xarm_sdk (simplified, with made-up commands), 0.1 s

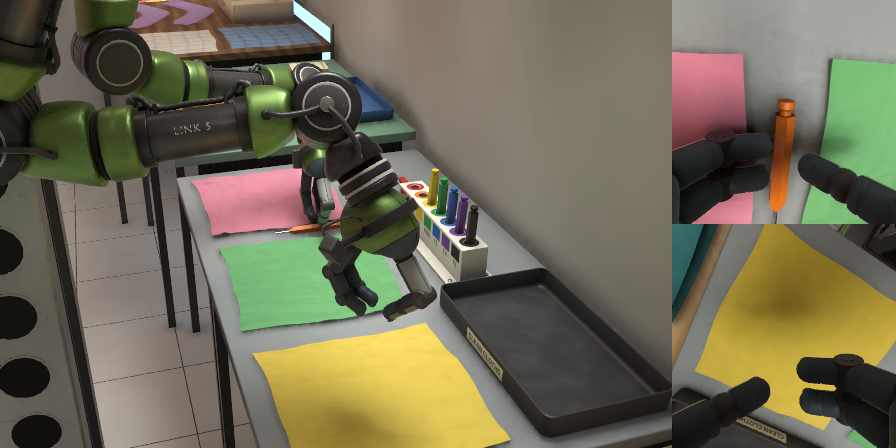R 293 -308 147, 1 0 -100, -59 81 0, 17, tips 0 -18 129, 12 17 131, -12 17 131. L 355 178 16, -1 -19 -98, 0 -98 19, 17, tips 0 18 130, 12 -16 131, -12 -16 131. Base. Camera 48 -990 634, 25 85 -46, 96 -28 0
right.set_servo_cartesian([292.6, -307.5, 147.4, -179.8, 0.3, -143.9])
right.set_gripper_position(116)
right.move_thumb(0.0, -17.6, 129.2)
right.move_index(11.5, 16.6, 131.0)
right.move_middle(-11.5, 16.8, 130.9)
left.set_servo_cartesian([355.1, 178.5, 16.4, 168.9, 0.3, -0.1])
left.set_gripper_position(113)
left.move_thumb(0.0, 17.7, 129.8)
left.move_index(11.5, -16.1, 130.8)
left.move_middle(-11.5, -16.2, 130.5)
base.move(0.0, 0.0, 0.0)

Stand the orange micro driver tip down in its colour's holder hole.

right.set_servo_cartesian([292.5, -307.5, 147.4, -179.8, 0.2, -143.9])
right.set_gripper_position(117)
right.move_thumb(0.0, -17.7, 129.1)
right.move_index(11.5, 16.7, 131.0)
right.move_middle(-11.5, 16.9, 130.8)
left.set_servo_cartesian([355.6, 178.5, 5.1, 169.0, 0.3, -0.1])
left.set_gripper_position(114)
left.move_thumb(0.0, 17.0, 129.7)
left.move_index(11.5, -15.4, 130.7)
left.move_middle(-11.5, -15.4, 130.4)
base.move(0.0, 0.1, 0.0)
